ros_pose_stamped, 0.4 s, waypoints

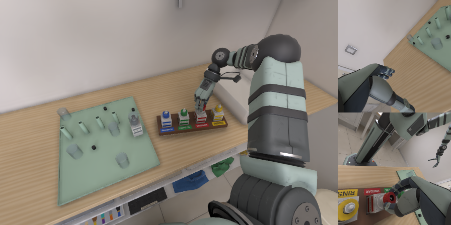R 428 -409 119, 0 0 -100, -29 96 0, 22, tips 13 20 104, 20 55 105, 6 55 105, -9 36 47. L 457 325 204, 0 0 -100, -100 0 0, 81, tips 13 10 103, 18 -89 104, 3 -89 105, -11 -90 102. Base. Head -33 48. Camera 120 -44 598, 56 -36 -75, -54 -84 0
right_pose: {position: {x: 0.4278, y: -0.4095, z: 0.1187}, orientation: {x: -0.145, y: 0.989, z: 0.001, w: 0.002}}
right_gripper: {position: 0.0220}
right_thumb: {thumb_x: 0.0126, thumb_y: 0.0203, thumb_z: 0.1043}
right_index: {index_x: 0.0196, index_y: 0.0549, index_z: 0.1054}
right_middle: {middle_x: 0.0056, middle_y: 0.0548, middle_z: 0.1050}
right_ring: {ring_x: -0.0085, ring_y: 0.0360, ring_z: 0.0466}
left_pose: {position: {x: 0.4572, y: 0.3253, z: 0.2039}, orientation: {x: 0.707, y: -0.707, z: -0.001, w: 0.000}}
left_gripper: {position: 0.0806}
left_thumb: {thumb_x: 0.0126, thumb_y: 0.0103, thumb_z: 0.1033}
left_index: {index_x: 0.0177, index_y: -0.0890, index_z: 0.1043}
left_middle: {middle_x: 0.0034, middle_y: -0.0895, middle_z: 0.1053}
left_ring: {ring_x: -0.0106, ring_y: -0.0901, ring_z: 0.1021}
base: {forward: 0.0000, left: 0.0000, turn_left: 0.000}
head: {pan: -0.574, tilt: 0.845}

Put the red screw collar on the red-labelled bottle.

right_pose: {position: {x: 0.4277, y: -0.4100, z: 0.1076}, orientation: {x: -0.145, y: 0.989, z: 0.001, w: 0.002}}
right_gripper: {position: 0.0071}
right_thumb: {thumb_x: 0.0136, thumb_y: 0.0355, thumb_z: 0.1003}
right_index: {index_x: 0.0186, index_y: 0.0481, index_z: 0.1034}
right_middle: {middle_x: 0.0052, middle_y: 0.0474, middle_z: 0.1024}
right_ring: {ring_x: -0.0085, ring_y: 0.0360, ring_z: 0.0465}
left_pose: {position: {x: 0.4571, y: 0.3254, z: 0.2038}, orientation: {x: 0.707, y: -0.707, z: 0.000, w: 0.001}}
base: {forward: 0.0000, left: 0.0001, turn_left: 0.000}
